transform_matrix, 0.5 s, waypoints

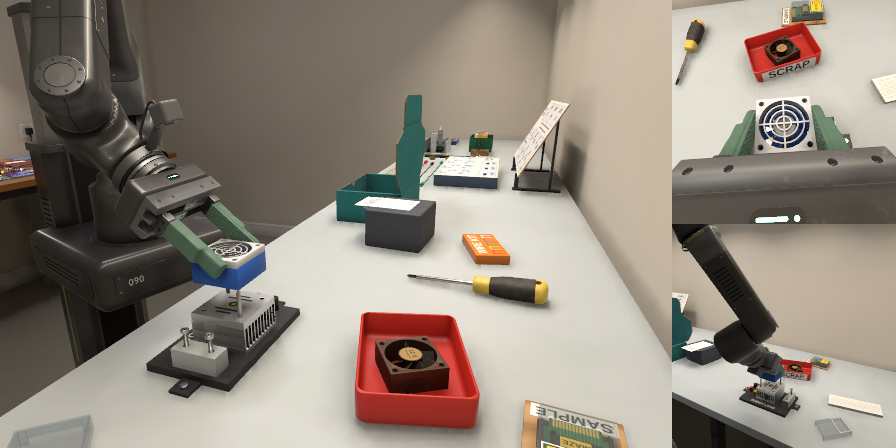R 467 -95 915, 74 25 -62, 31 -95 -2, 59. Camera 853 -383 1089, -60 75 -29, 78 62 -1
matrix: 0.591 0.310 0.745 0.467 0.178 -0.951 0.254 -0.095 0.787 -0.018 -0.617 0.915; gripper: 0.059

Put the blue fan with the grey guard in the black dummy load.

matrix: 0.583 0.322 0.746 0.467 0.189 -0.947 0.261 -0.095 0.790 -0.011 -0.613 0.904; gripper: 0.050
